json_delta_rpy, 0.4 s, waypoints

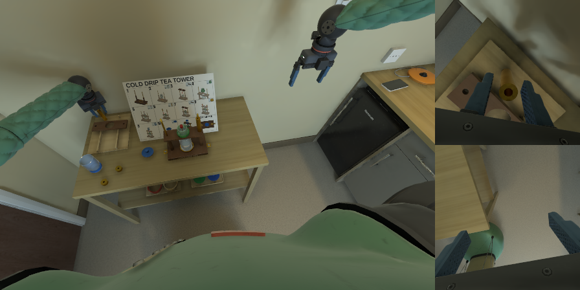R 662 -476 339, 0 0 -100, 0 -100 0, 110. L 936 479 66, 17 11 -98, 50 -87 -1, 40. Base. Camera 134 -15 805, 54 -11 -84, -19 -98 0

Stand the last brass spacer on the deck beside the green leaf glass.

{"right": {"position": {"x": -0.4, "y": -0.4, "z": 0.4}, "rotation": {"roll": -0.1, "pitch": -0.1, "yaw": 0.0}}, "left": {"position": {"x": 0.4, "y": 0.6, "z": -1.3}, "rotation": {"roll": 0.0, "pitch": -0.1, "yaw": 0.0}, "grip": 0.00}, "base": {"forward": -0.1, "left": 0.0, "turn_left": 0.0}}
